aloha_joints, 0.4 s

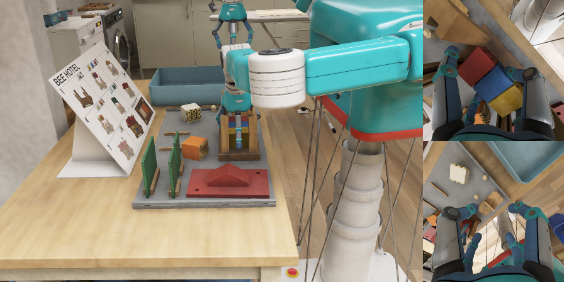R joints 112 77 -85 125 -63 86 75, 354 -237 244, 0 0 -100, -99 10 0, 70, tips 0 -42 123, 41 0 123, 0 41 123, -41 0 123. L joints 86 34 -79 107 -91 68 -98, 376 4 70, -5 -26 -97, -99 12 1, 52, tips 0 32 123, 76 0 122, 0 -34 123, -81 0 120. Torso joints 390. Base. Camera 514 966 515, -6 -89 -45, -100 9 -4
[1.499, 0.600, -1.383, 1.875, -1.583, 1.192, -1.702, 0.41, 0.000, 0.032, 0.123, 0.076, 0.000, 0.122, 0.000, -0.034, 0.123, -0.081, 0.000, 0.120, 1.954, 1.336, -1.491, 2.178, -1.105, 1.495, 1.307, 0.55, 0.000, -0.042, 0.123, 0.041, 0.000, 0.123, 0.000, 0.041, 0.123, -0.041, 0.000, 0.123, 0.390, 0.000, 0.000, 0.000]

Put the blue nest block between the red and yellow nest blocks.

[1.503, 0.601, -1.380, 1.875, -1.578, 1.195, -1.702, 0.44, 0.000, 0.035, 0.123, 0.076, 0.000, 0.122, 0.000, -0.036, 0.123, -0.082, 0.000, 0.120, 1.869, 1.300, -1.479, 2.230, -1.188, 1.441, 1.080, 0.60, 0.000, -0.045, 0.123, 0.045, 0.000, 0.123, 0.000, 0.044, 0.123, -0.045, 0.000, 0.123, 0.390, 0.000, 0.000, 0.000]
